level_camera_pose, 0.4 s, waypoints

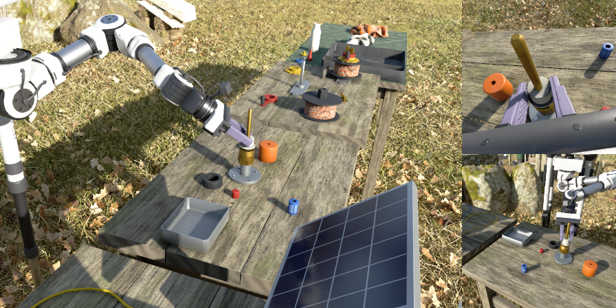R 72 495 1075, 83 55 0, 0 0 -100, 31. Camera 612, 3 45 89, 100 -6 0
R518624519583555500500500400031

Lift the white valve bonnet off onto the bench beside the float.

R518593521583555501501501400025
